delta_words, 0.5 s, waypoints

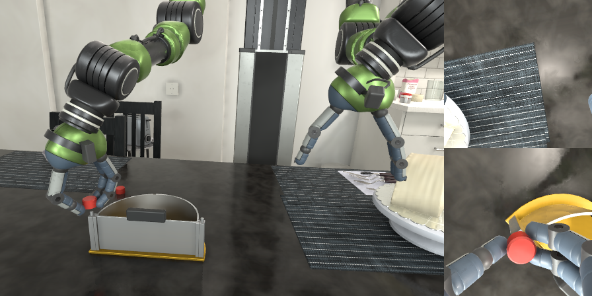R -227 246 450, 0 99 16, 64 -12 76, 15, tips 0 -17 143, 12 15 145, -12 15 141. L 213 144 433, 0 100 0, -95 0 31, 126, tips 0 75 145, 12 -74 147, -12 -74 147. Base. Camera 346, 1 28 96, 100 -4 0

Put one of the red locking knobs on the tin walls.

R down 13 away 1 tipaway 2 ccw 2 close 15t500504498i500498500m500497499 L right 0 B500500500
